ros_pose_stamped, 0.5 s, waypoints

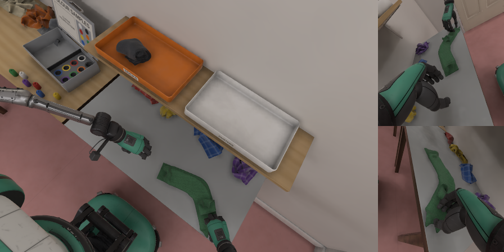R 391 -369 26, 3 2 -100, 65 76 4, 26, tips 15 27 125, 21 67 126, 4 67 126, -12 68 122, -28 70 109. L 434 56 142, -1 0 -100, -34 94 0, 49, tips 15 -15 124, 21 -79 126, 4 -79 126, -13 -80 122, -27 -82 109. Base. Camera 322 -179 978, 38 15 -91, 58 -81 11
right_pose: {position: {x: 0.3906, y: -0.3693, z: 0.0256}, orientation: {x: 0.345, y: 0.939, z: 0.016, w: 0.011}}
right_gripper: {position: 0.0257}
right_thumb: {thumb_x: 0.0150, thumb_y: 0.0266, thumb_z: 0.1245}
right_index: {index_x: 0.0211, index_y: 0.0673, index_z: 0.1258}
right_middle: {middle_x: 0.0038, middle_y: 0.0673, middle_z: 0.1256}
right_ring: {ring_x: -0.0122, ring_y: 0.0677, ring_z: 0.1215}
right_little: {little_x: -0.0278, little_y: 0.0701, little_z: 0.1092}
left_pose: {position: {x: 0.4336, y: 0.0562, z: 0.1416}, orientation: {x: 0.173, y: -0.985, z: -0.001, w: 0.004}}
left_gripper: {position: 0.0494}
left_thumb: {thumb_x: 0.0147, thumb_y: -0.0148, thumb_z: 0.1243}
left_index: {index_x: 0.0206, index_y: -0.0791, index_z: 0.1257}
left_middle: {middle_x: 0.0042, middle_y: -0.0792, middle_z: 0.1257}
left_ring: {ring_x: -0.0127, ring_y: -0.0798, ring_z: 0.1215}
left_little: {little_x: -0.0274, little_y: -0.0823, little_z: 0.1094}
base: {forward: 0.0000, left: 0.0000, turn_left: 0.000}

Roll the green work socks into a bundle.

right_pose: {position: {x: 0.3901, y: -0.3695, z: 0.0164}, orientation: {x: 0.344, y: 0.939, z: 0.015, w: 0.011}}
right_gripper: {position: 0.0260}
right_thumb: {thumb_x: 0.0148, thumb_y: 0.0267, thumb_z: 0.1245}
right_index: {index_x: 0.0211, index_y: 0.0675, index_z: 0.1258}
right_middle: {middle_x: 0.0039, middle_y: 0.0676, middle_z: 0.1259}
right_little: {little_x: -0.0278, little_y: 0.0703, little_z: 0.1092}
left_gripper: {position: 0.0497}
left_thumb: {thumb_x: 0.0148, thumb_y: -0.0145, thumb_z: 0.1243}
left_index: {index_x: 0.0206, index_y: -0.0792, index_z: 0.1257}
left_middle: {middle_x: 0.0042, middle_y: -0.0793, middle_z: 0.1257}
left_ring: {ring_x: -0.0127, ring_y: -0.0796, ring_z: 0.1215}
left_little: {little_x: -0.0273, little_y: -0.0824, little_z: 0.1094}
base: {forward: 0.0000, left: -0.0001, turn_left: 0.000}
